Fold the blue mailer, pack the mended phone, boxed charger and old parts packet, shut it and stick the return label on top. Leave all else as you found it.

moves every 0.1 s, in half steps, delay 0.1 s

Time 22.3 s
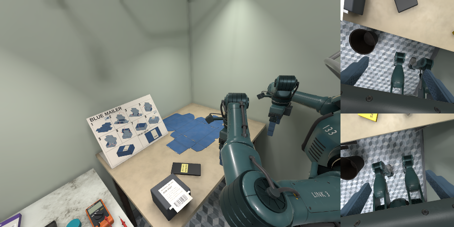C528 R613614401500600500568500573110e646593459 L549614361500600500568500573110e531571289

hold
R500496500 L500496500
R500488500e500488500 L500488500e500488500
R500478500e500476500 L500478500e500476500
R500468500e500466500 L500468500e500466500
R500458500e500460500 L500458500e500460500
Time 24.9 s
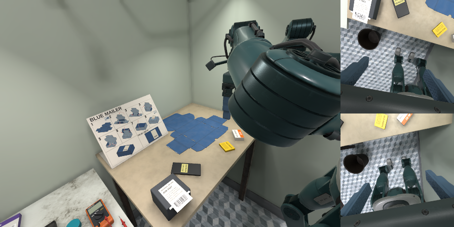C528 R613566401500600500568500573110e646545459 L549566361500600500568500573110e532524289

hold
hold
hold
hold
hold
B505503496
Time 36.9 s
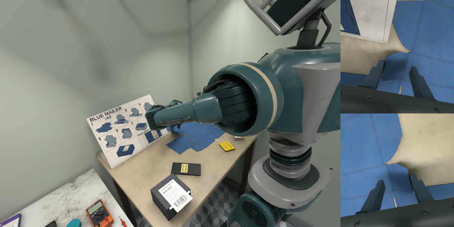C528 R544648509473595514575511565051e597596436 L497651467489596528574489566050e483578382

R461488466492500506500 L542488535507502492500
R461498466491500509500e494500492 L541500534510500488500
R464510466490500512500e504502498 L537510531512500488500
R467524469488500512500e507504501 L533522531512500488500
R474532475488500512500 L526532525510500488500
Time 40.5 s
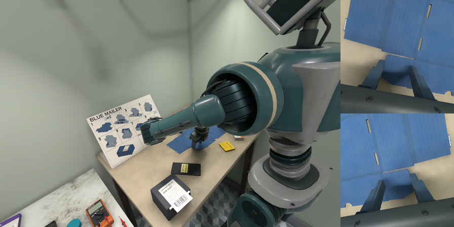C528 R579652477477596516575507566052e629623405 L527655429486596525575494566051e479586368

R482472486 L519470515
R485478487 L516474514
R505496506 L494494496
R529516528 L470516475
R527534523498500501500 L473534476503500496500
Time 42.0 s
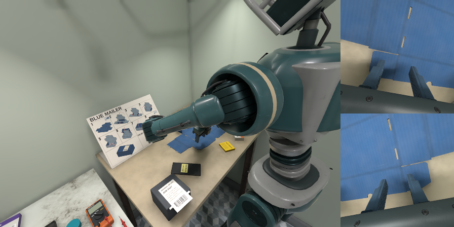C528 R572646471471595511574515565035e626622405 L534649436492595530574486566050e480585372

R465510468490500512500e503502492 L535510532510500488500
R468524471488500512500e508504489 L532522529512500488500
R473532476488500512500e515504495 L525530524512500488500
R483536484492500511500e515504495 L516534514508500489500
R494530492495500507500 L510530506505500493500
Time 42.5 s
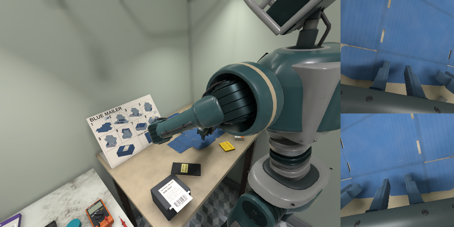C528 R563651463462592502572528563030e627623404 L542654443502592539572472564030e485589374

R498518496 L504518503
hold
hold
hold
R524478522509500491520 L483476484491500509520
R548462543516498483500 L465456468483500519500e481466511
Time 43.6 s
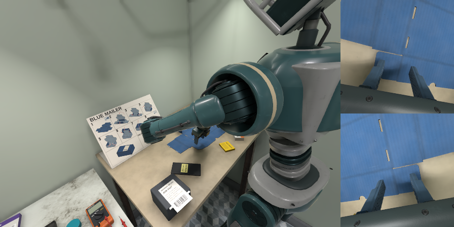C528 R578649476472595512574513566050e636622412 L530651432491595529574487566050e478584368

R510546506 L495546494
R491534491 L509534509
R481510485 L517510516
R481490485 L516490514
R486478489 L513476514
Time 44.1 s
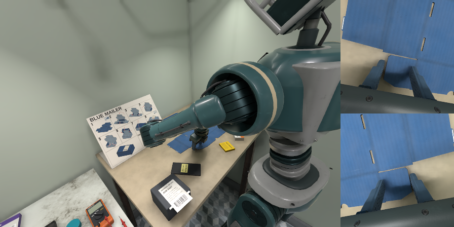C528 R580657478474596514574511566051e638622410 L528658430489596527574490566051e479587367

R484472486 L517468516
R481472483497498504500 L522468518505502496500
R473474477495498504500 L527470523
R469476473494498505477 L533472526505500493477e507494523
R462482467493498508500 L538480533507500492500e512498525
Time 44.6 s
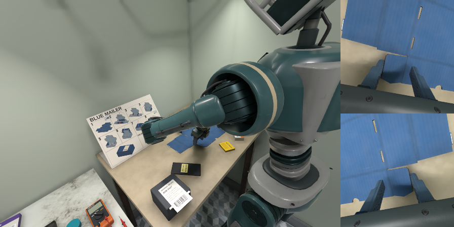C528 R578649476474596515575510566052e635622411 L530651432488596527574490566051e480585370

R462488467491500509500 L536488534507500492500e515502522
R462498463489500510500 L537496535508500489500
R464510466488500512500 L536508534512500488500
R467522469488500512500 L532522529514500487500
R473532477490500512500 L527532524512500488500
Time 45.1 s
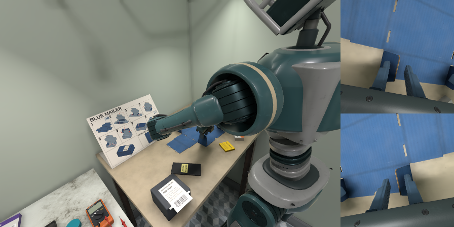C528 R568648467467594507573521565030e630623407 L540649441496594534573480565030e484587376

R483536484492500511500 L517534516509500491500
R492532493493500508500 L508530507505500493500
R499518498 L501518502
L500508500
R500506500
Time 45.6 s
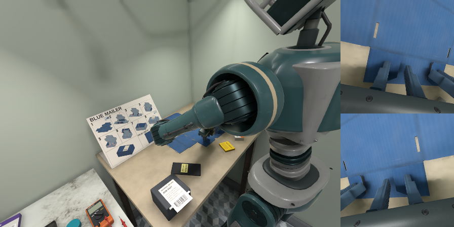C528 R564654463459591501571531563029e630623404 L544656445503591540571469564029e487592374

hold
R500500500 L500500500
R501470502503500496500 L497472499497502504500
R502436508505500493540 L490438498495502507540e484466517
R498422523509502491540 L476424501493500508540e478454519
R497432539510502488540 L458432505491500509540
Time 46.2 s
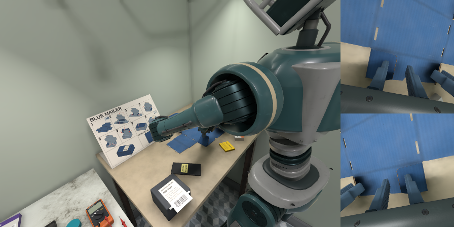C528 R564646464462593504572527564036e628623406 L543647445501593538572473564039e485588376

R493458568510500488540 L430458512488500512540
R492484593512498488540 L410482517486500513537
R497500604512500488532 L400498513488500512500
R507506601512500488500 L398504505490500512500
R527518592508500489500 L405516484492500511500e471480467
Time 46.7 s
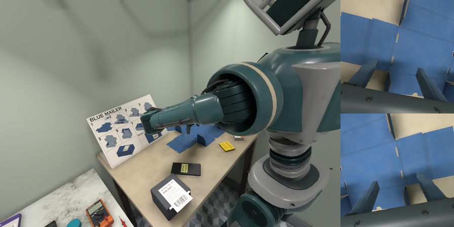C528 R563638486473595513574512566081e622617423 L521640448490595528574488566084e479579376

R545532583505500493500 L414530464495500507500e468486453
R558540574505500497500 L421540452495500504500
R560544564504500498500 L428544448
R544548545504500498500 L450548462
R524550526 L472550480499500503500
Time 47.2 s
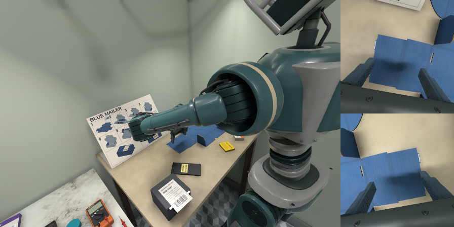C528 R575646505478596517575506566090e627612434 L501648438486596524575495566090e471576363

R509552509 L490550494
R502544499500500500500 L500544500
R498526496 L503526501
hold
R499508498 L503506501
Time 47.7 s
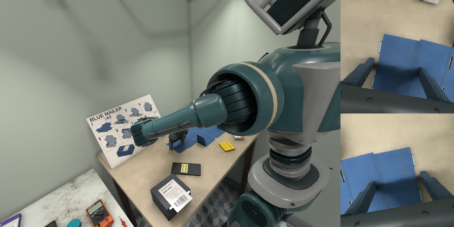C528 R578657508478596518575504566090e628612434 L497659436484596523575496566090e472580361

hold
R496508497
R488506490 L509504509
R481504485 L516504514
R481502485 L516502514e504498513
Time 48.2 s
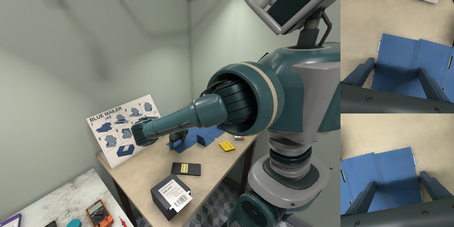C528 R577657508479596519575504566090e628612433 L498659437483596523575497566091e473581362

R488500490
R489496492 L511496508503500496500
R489488492 L512488510
R488476490 L512476512
R488468488 L514464511
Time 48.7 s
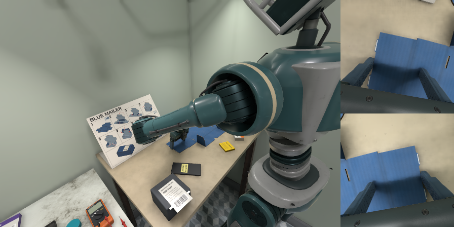C528 R576655507480596519575503566092e627612433 L499658437483596522575498566092e473580364

R485466487 L518460514
R481466485 L519460517
R478466482 L522460518505502496500
R474464479495500504500 L527460523
R470462475495500507500 L530462525505500493500
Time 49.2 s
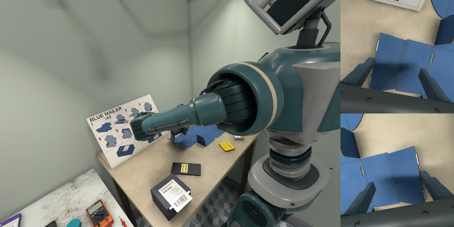C528 R573645504479596519575503566091e626612433 L501648440484596523575497566091e472577365

R466464472 L535462530505500493500
R465468470495500504500 L537466531
R462472467 L538470533e513490536
R461478466 L539476534
R466482472 L532482529
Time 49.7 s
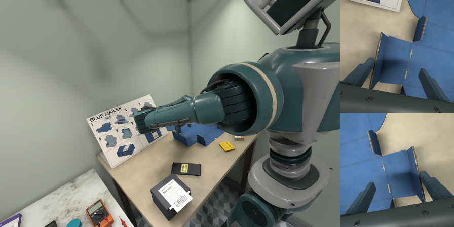C528 R565637498477596516575507565091e621612432 L509640446487596525575493566090e475575372

R502488504 L496486497
R543490539 L457488463
R563484556 L438484446502500499500
R560476546500498500460 L440478454502500499460
R548474494504500503460e527514487 L454474498500500500460e484476481
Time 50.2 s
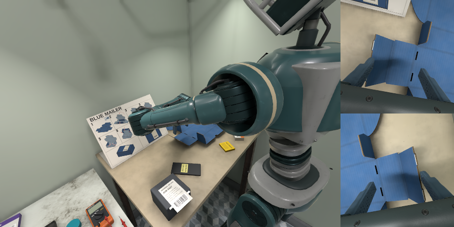C528 R569633501476596516575508566090e623610436 L505635443487596526575492566090e471573367

R536480440510502506460 L471478545497500499460e506480530
R524502413517502512467 L490496571494500501464
R515520408526500516500 L503516574492500502500
R510528406529502519500 L509528573492500502500
R508528407530502521500 L511530573492500502500
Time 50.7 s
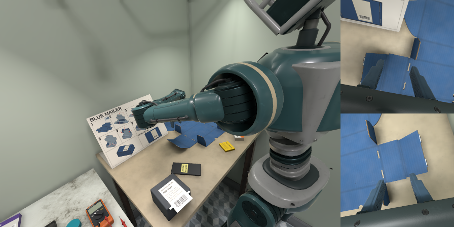C528 R579632485467589531575504566045e634620419 L499634455487597521575496566049e474570374

R508528407530500521500 L511532573492500502500
R510524415529500519500 L511530568494500501500
R505514446520500513500 L508520543
L503508514498500501500
hold
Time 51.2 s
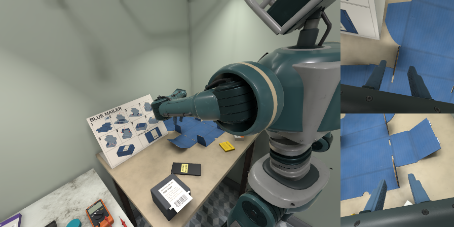C528 R580638466455574550575500566044e652622385 L501640470486598516575500566044e488573391

hold
R492522506 L499516503
R482542513 L495534504
R477552518 L494544505
R477550518500498500500 L493542508
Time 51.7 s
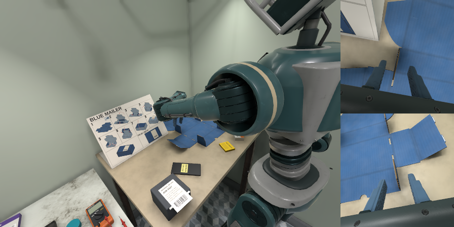C528 R578643467455574550575500566044e651623385 L501644471486598515575500566044e490574392

R478550515 L495540507502498499500
R480546514 L494538505
R486528509 L497524504
hold
L500500500
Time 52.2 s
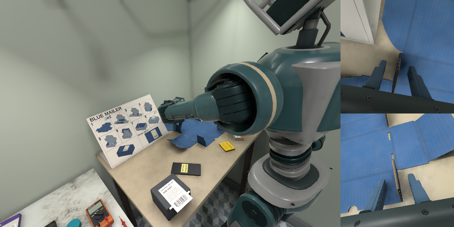C528 R573655472455574550574500567044e647623388 L499654473486598515574500567044e495579393

R502500499500500500460 L500500500500500500460
R500502500500500500460 L500500500500500500460
R501502502500500500460 L500500500500500500460
R500500500
hold
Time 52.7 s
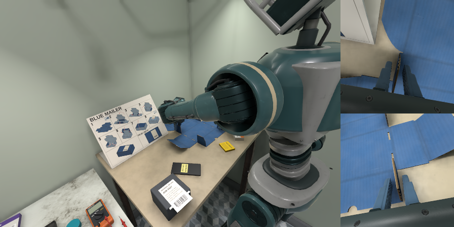C528 R573655472455574550574500567017e647623388 L499654472486598516574500567018e495579393

hold
hold
hold
R500500500499500498500 L500500500502500504500
R500498500488502490500 L502496499510500511500e484496490
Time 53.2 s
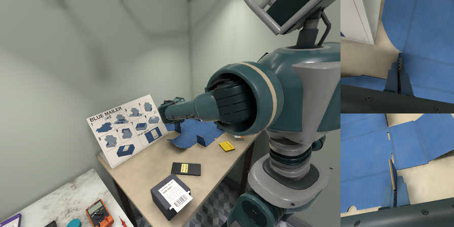C528 R573655472455574550574500567002e647623388 L499654472486598516574500567002e495579393

R499494498480502481500 L504492498520502519500
R499494498475504476500 L505490496525504524500
R499494498473504477500 L506490495527504523500
R499494498473504476500 L505492493527504523500
R497496499473504476500 L506492495527504523500e485504483
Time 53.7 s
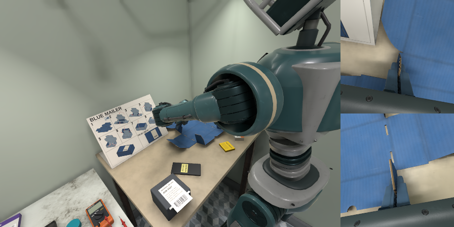C528 R573653471470589534576501565002e639624396 L501651472470589535576500565002e489579388

R497496499473506476500 L505492493527504523500e491508486
R497498499473506477500 L505494493527504523500e496512487
R497498499473504477500 L507494492527504523500
R497498499473504476500 L507496492527504523500
R498500501473506476500 L507496492527504523500
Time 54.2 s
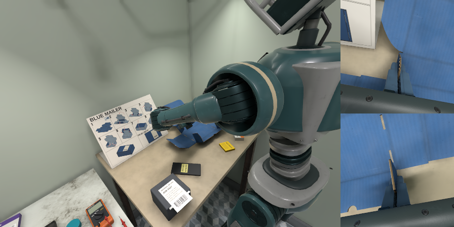C528 R571651471490599511578500563002e625621410 L504649470455569557578500562002e486581383

R499500498473506477500 L507498492524502522500
R499502498484504486500 L505500496516502514500
hold
R502504499 L498502501
hold
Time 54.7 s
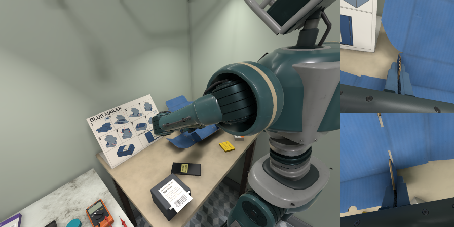C528 R571650471502600497579500561002e617617418 L505648468449554567580500561002e488586381

L498502501500500500512
hold
hold
hold
L501494502497500499520
L499460503490500494500e481468507
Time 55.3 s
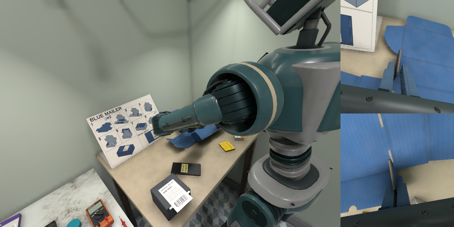C528 R571650471502600496579500561002e617617418 L505648468449554567580500561014e488586381

L500426504480502487500e469444509
L527430491470516492500e473444509
L558454472463532502500e484450512
L578474460460544508500e494456519
L586486454460548513500e505466524
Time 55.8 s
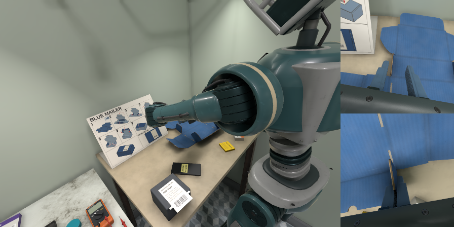C528 R571650471502600496579500561002e617617418 L511635466459569559586508550034e482574383

L590492452460550513500e511470528
L587494451460548515500e522472536
L578504451465548524500e531478541
L569514455473548531500
L556522459480548536500
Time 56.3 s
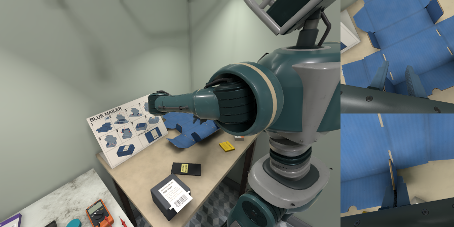C528 R571650471502600496579500561002e617617418 L533633453471583547595533501034e486566391

L547528464484546541500
L542532466488544544500
L542534466490544543500e564504540
L540532467490544543500e568504538
L538528473491542542500
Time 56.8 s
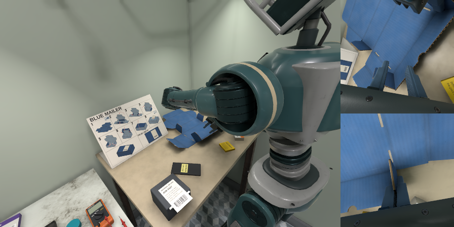C528 R571650471502600496579500561002e617617418 L546640442461577551566562458034e501567402

L525518483494526525500
hold
L499502498
L499502498500500500500
hold
